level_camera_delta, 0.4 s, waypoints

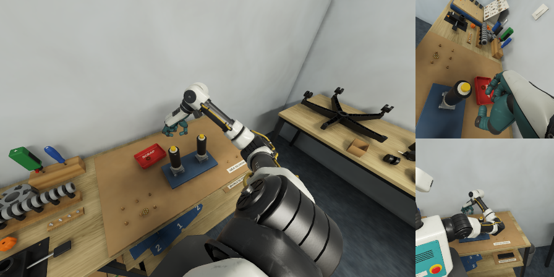R -127 464 492, 0 100 0, -98 0 -22, 14, tips 17 27 106, 17 68 108, 6 44 74, -10 41 65, -21 39 60. Base. Head -51 42. Camera 701, 2 70 72, 100 -3 0

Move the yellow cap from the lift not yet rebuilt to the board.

R516503525500500500501t500500500i501500500m500500500r500500500l500500500 B500500500
